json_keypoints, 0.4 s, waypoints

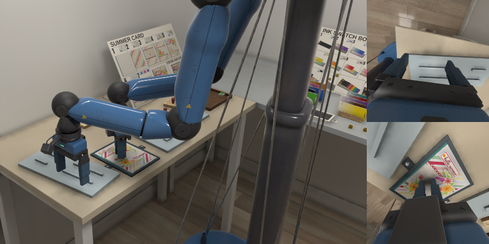R 392 118 26, 0 0 -100, 72 -69 0, 18. L 421 341 72, 0 0 -100, 97 -23 0, 94. Base. Camera -244 1160 810, 32 -82 -48, -92 -39 5
{"right": {"points": [392.2, 117.6, 146.0, 378.1, 130.9, 26.0, 405.8, 104.5, 26.0]}, "left": {"points": [422.1, 341.1, 191.8, 476.8, 327.8, 71.6, 366.2, 354.4, 72.1]}, "base": [0.0, 0.0, 0.000]}

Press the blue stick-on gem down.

{"right": {"points": [392.6, 118.3, 138.0, 378.1, 130.9, 18.0, 405.8, 104.5, 18.0]}, "left": {"points": [421.6, 341.0, 191.8, 477.3, 327.7, 72.0, 366.5, 353.4, 71.5]}, "base": [0.0, -0.2, 0.000]}
